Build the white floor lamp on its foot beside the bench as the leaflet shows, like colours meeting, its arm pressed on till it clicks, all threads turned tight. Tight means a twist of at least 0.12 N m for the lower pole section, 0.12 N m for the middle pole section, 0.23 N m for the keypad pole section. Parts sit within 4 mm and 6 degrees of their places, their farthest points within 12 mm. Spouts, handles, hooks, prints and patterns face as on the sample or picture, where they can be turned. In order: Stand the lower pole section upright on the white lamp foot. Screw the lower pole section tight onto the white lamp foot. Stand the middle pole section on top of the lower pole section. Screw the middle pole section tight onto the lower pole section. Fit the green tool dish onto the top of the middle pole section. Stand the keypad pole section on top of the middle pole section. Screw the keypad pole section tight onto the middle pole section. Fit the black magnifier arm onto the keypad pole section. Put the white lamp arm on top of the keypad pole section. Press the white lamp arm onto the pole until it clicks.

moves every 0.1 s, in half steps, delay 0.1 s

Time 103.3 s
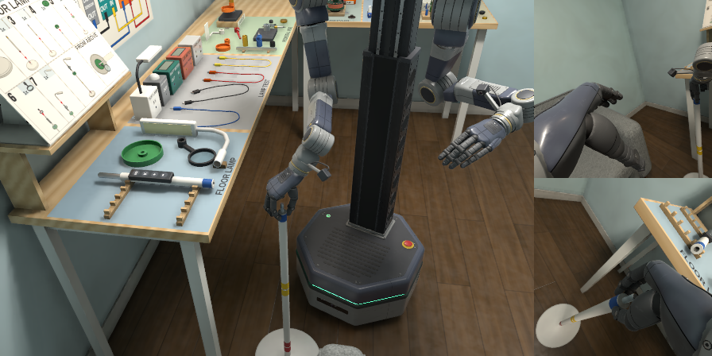C536 R504710494500600500403500476017t515531624i524562625m506564625r490543556l478542551e541658579 L612663488437577493553550568096t515512623i521394624m504394625r487393622l472396602e628656574

R498504506500602500500
R498504506501602498500
R498504506501600498500e481420390
R499502507503586500500
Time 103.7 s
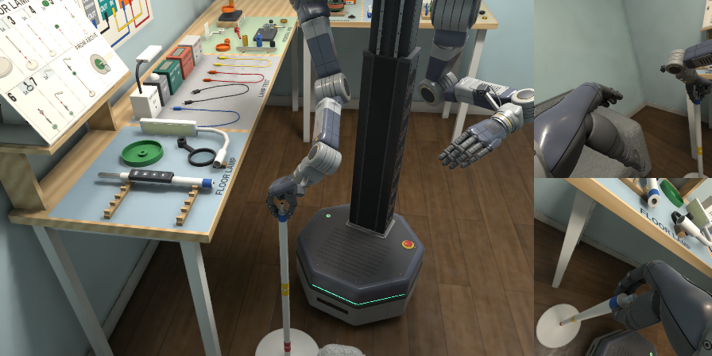C536 R504710494500600499413501550017t515531624i524562625m506564625r490543556l478542551e544646556 L612663488437577493553550568096t515512623i521394624m504394625r487393622l472396602e628656574

R502502507503566500500
R500502506500538500500
R500502506500514500500
hold
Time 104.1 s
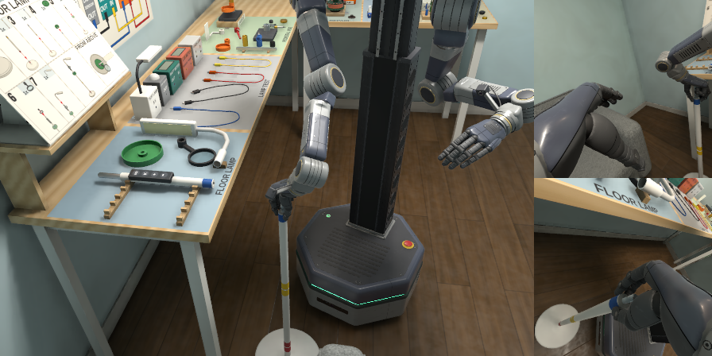C536 R504710494500600500447500585017t515531624i524561625m506563625r490543556l478542551e537633542 L611663488437577493553550568096t515512623i521394624m504394625r487393622l472396602e628656574

hold
R500500506t500516495i499492497m500493497
R500500506500496500500t500505499i500497499m500498499
R500500506500474500500t500499500i500501500m500501500
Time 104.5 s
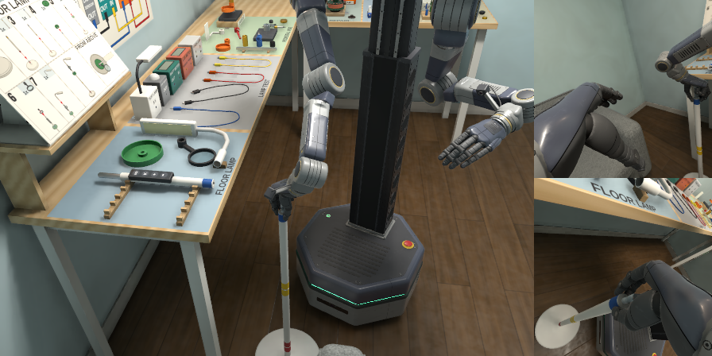C536 R504710494500600500448500586017t515531624i524561625m506563625r490543556l478542551e536633541 L612663488437577493553550568096t515512623i521394624m504394625r487393622l472396602e628656574

R500500506500448500500t500498500i500503500m500502500
R500500506500424500500t500497500i499504500m500503500
R502500504500406500500m500504500
R500498503500398500500t499498499i500502500m500502500e520568606
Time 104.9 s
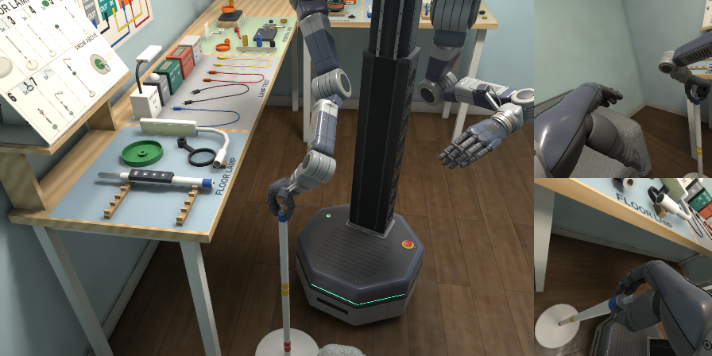C536 R504710494500600500422500562023t516527624i524564625m506565625r490543556l478542551e544643552 L612663488437577493553550568096t515512623i521394624m504394625r487393622l472396602e628656574

R499498502500398500500i500503500r500500501l500500501
R499498502500400500500t500499500r500498504l500499504
R499498502500400500500r500499504l500499503
R499498502498400499500m500501500r500498507l501498505
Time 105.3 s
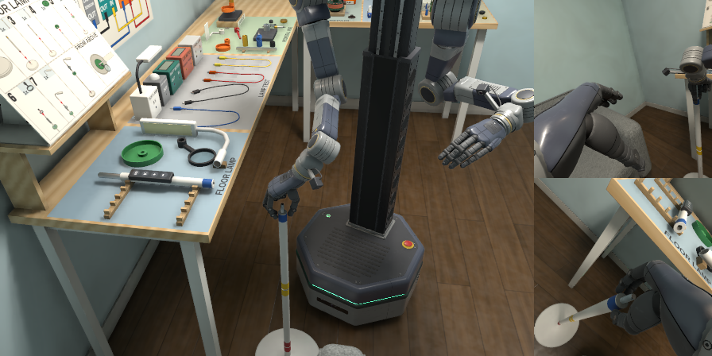C536 R504710494500600501401500489027t515525624i524568625m506568625r490542557l478541552e544656575 L611663488437577493553550568096t515512623i521394624m504394625r487393622l472396602e628655574

R500498503498400499500l500500503
R500498503499406502500r500500504l500500503
R499498502499412502500r500500502l500500502e468508538
R499500502498416499500r500500502e470504520
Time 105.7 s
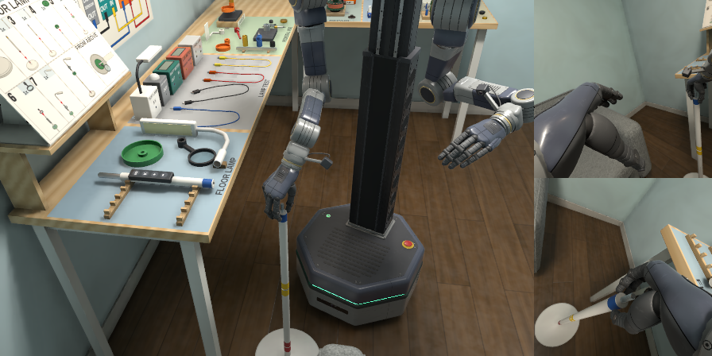C536 R504710494500600500435500424028t515525624i524568625m506568625r490540564l478540557e536661592 L611663488437577493553550568096t515512623i521394624m504394625r487393622l472396602e628655574

R499500502500418497500e475502502
R499500502500418500500l501500501e475500487
R499500502500414500500e468498470
R497500503501410498500
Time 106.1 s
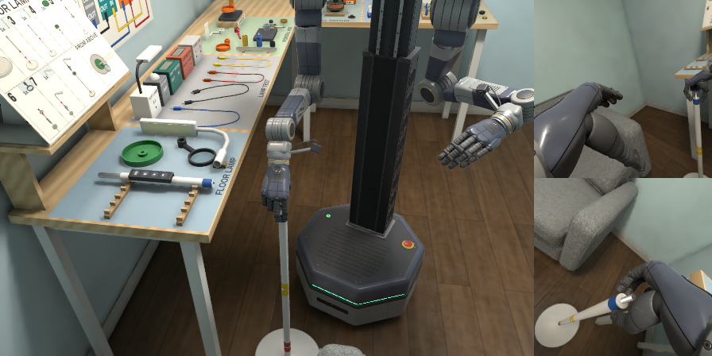C536 R504710494499600500493500400028t515525624i524568625m506568625r490540566l478540558e530662593 L611663488437577493553550568096t515512623i521394624m504394625r487393622l472396602e628656574

R497498503500404500500l500499501
R500498500498400499500
R499498502498400499500
R499496502500402500500
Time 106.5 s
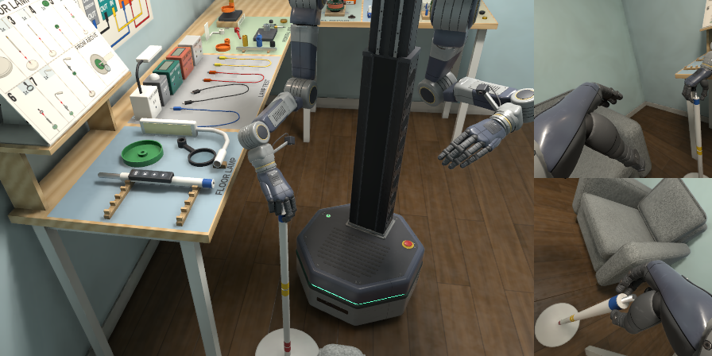C536 R504710494500600500561500421028t515525624i524568625m506568625r490540566l479539559e521659580 L611663488437577493553550568096t515512623i521394624m504394625r487393622l472396602e628656574

R499496502500416500500
R497498503500434500500
R500498503500464500500
hold
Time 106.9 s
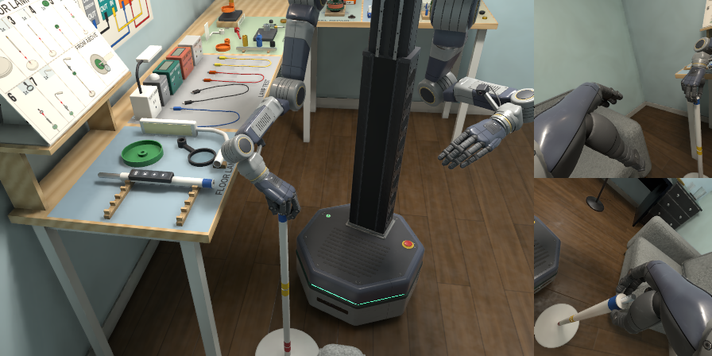C536 R504709494500600500596500473028t515525624i524568625m506568625r490540566l478539560e511651565 L611663488437577493553550568096t515512623i521394624m504394625r487393622l472396602e628656574

R500498503500498500500
hold
hold
R500502500t500504500i500497500m500497500
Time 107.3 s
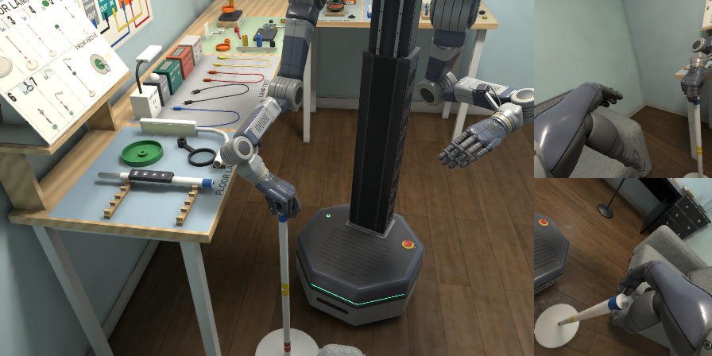C536 R504709494500600500598500478028t515525624i524568625m506568625r490540566l478539560e510650564 L611663488437577493553550568096t515512623i521394624m504394625r487393622l472396602e628656574

R502502501i500496500m500496500
R502502501t500504500i500496500
R500502503t500504500i500496500m500496500
R500502503t500499500i500496500m501496500
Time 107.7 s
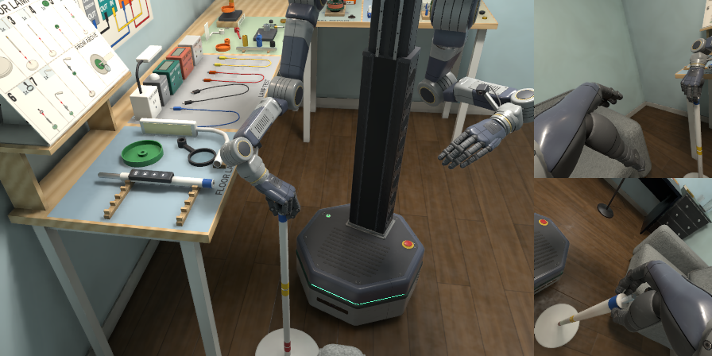C536 R504710494500600500598500478022t515528624i524565625m506565625r490540566l478539560e510650564 L611663488437577493553550568096t515512623i521394624m504394625r487393622l472396602e628656574

R500502503500506500500t499500500i500499500m500501500
R500502503500528500500t500508498i500497499m500498499r500500499l501500499
R499502502500552500500t501518495i499495498m500495498r500500497l501500497
R500502503500576500500t503522493i499491497m500491496
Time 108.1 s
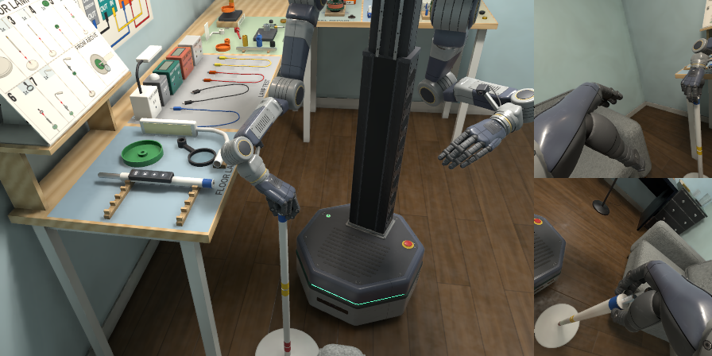C536 R504710494500600500595500469020t515529624i524563625m506565625r490540566l479539559e511652566 L611663488437577493553550568096t515512623i521394624m504394625r487393622l472396602e628656574

R502500501500592500500t503520493i498491497m500490496r500500497l501500497
R500500503500600500500i498490497m499489496r500500497l501500497
R500500503500600500500
R502500501500596500500r500500497l500500498
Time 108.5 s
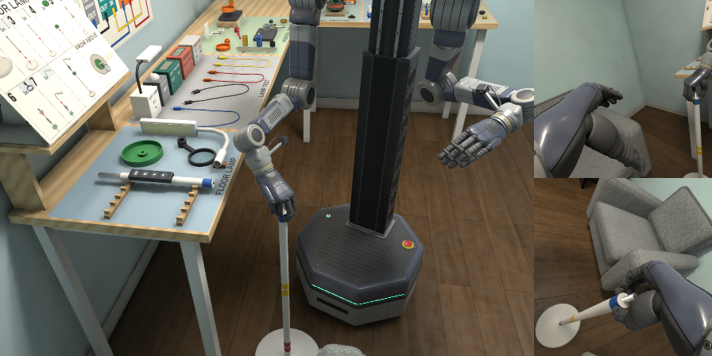C536 R504710494500600500556500417017t515531624i524563625m506564625r490540562l479539556e522660581 L611663488437577493553550568096t515512623i521394624m504394625r487393622l472396602e628656574

R500500500500592500500m500490496r500500497l500500498
R500500500500588500500e532504537
R499500502500584500500e531500519
R499500502500582500500r499501498l500501499e526500506
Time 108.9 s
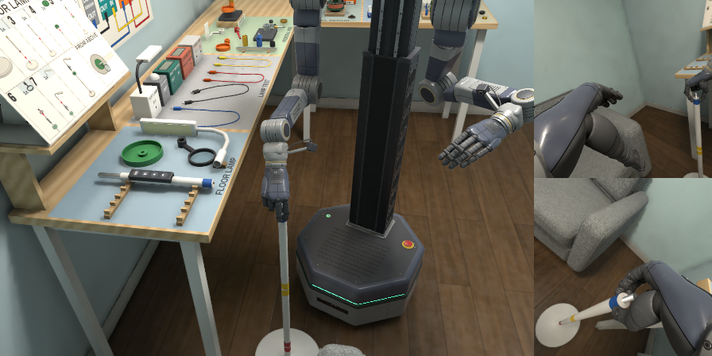C536 R504710494500600500488500401017t516531624i524563625m506564625r491540559l479539553e529662593 L611663488437577493553550568096t515512623i521394624m504394625r487393622l472396602e628656574

R499500502500582500500e527498489
R500500503502584501500
R500500503502592501500r500501499l500501499
R499500502500598500500e540484434
